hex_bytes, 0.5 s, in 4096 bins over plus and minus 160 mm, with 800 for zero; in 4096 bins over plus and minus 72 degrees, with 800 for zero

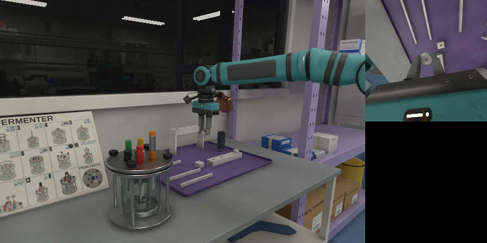R 94 228 996, 0 100 1, -63 -1 78, 26. Base. Camera 1212, 0 19 98, 100 -2 0

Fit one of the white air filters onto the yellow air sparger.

EAE69A5F08037FD816FFF800800800
